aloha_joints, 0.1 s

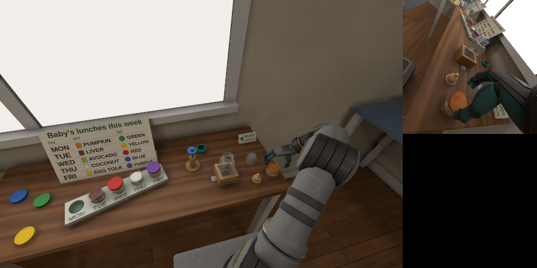R joints 52 42 1 81 34 75 -126, 398 -279 84, 0 0 -100, 50 87 0, 62, tips 13 2 104, 20 77 105, 6 77 105. Torso joints 501. Base. Camera 20 138 699, 71 -17 -69, -24 -97 0
[0.916, 0.738, 0.018, 1.411, 0.599, 1.313, -2.201, 0.77, 0.013, 0.002, 0.104, 0.020, 0.077, 0.105, 0.006, 0.077, 0.105, 0.501, 0.000, 0.000, 0.000]

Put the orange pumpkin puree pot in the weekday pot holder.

[0.915, 0.759, 0.019, 1.393, 0.599, 1.309, -2.201, 0.77, 0.013, 0.002, 0.104, 0.020, 0.077, 0.105, 0.006, 0.076, 0.105, 0.501, 0.000, 0.000, 0.000]
